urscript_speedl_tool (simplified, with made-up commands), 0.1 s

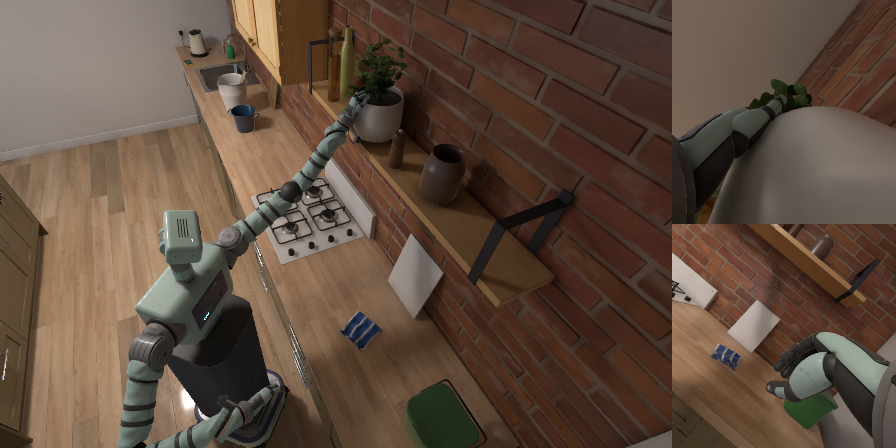R -164 1295 427, 38 83 41, 72 -54 43, 14, tips 13 26 105, 18 53 105, 3 53 105. L 156 646 1261, 84 -29 46, 24 96 15, 0, tips 55 -80 67, 19 -39 52, 4 -38 53. Camera 1590, 2 73 68, 100 -3 0

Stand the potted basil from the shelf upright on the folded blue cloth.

right: speedl(in_tool([0.000, -0.004, -0.003, 0.00, 0.00, 0.00]), a=5)
right: rq_move(210)
right: set_thumb([0.000, 0.000, 0.000])
right: set_index([0.000, 0.000, 0.000])
right: set_middle([0.000, 0.000, 0.000])
left: speedl(in_tool([0.002, -0.051, -0.026, 0.09, 0.01, 0.05]), a=5)
left: rq_move(255)
left: set_thumb([0.000, 0.000, 0.000])
left: set_index([0.000, 0.000, 0.000])
left: set_middle([0.000, 0.000, 0.000])
